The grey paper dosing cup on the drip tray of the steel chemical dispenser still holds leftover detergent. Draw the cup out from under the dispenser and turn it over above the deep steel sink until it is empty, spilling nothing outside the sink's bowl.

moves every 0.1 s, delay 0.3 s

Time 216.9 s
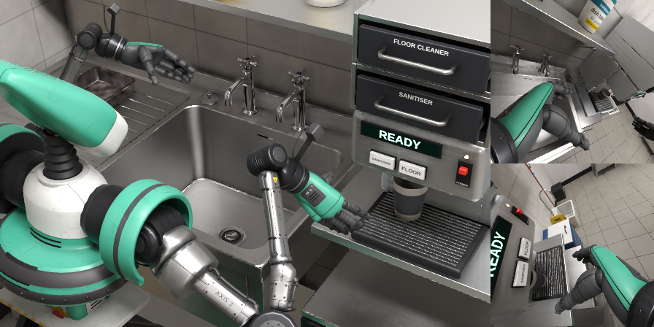C536 R541749555548557567554541427096t515488623i521606624m504606625r487607622l472604602e502765477 L446725648563540434435479426096t515512623i521394624m504394625r487393622l472396602e354771646

hold
R502502501
R506505503500499499500
R512509506501497497500
R518514510502495495500
R525521513503494493500
R531526516504492491500
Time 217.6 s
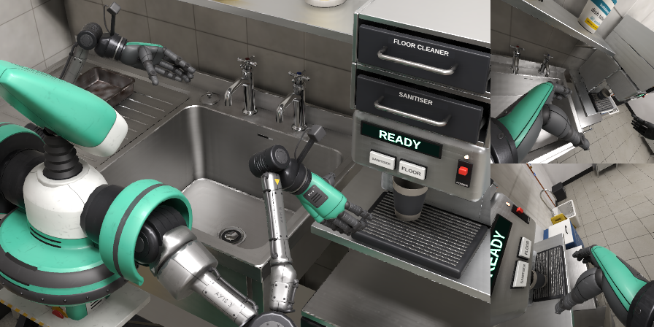C536 R543751556548556568556540427096t515488623i521606624m504606625r487607622l472604602e502765477 L446725648563540434436479426096t515512623i521394624m504394625r487393622l472396602e354771646

R534529518505490489500e479517489
R534531517506489486500e478516489
R532530516507488484500e477517491
R529528515508487482500e478517494
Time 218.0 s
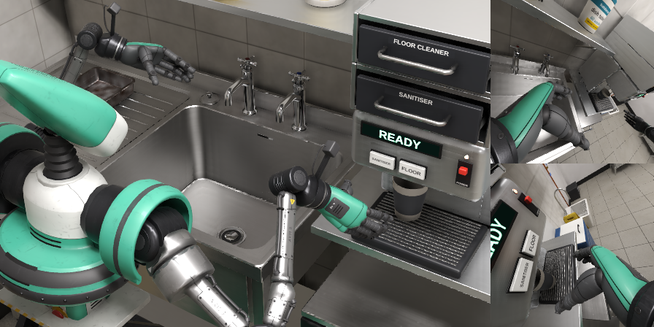C536 R555760562546548575567536436096t515488623i521606624m504606625r487607622l472604602e496772475 L446725648563540434436479426096t515512623i521394624m504394625r487393622l472396602e354771646

R525525514508487481500
R521524513508488481500
R517520512507490483500
R513516512506491486500
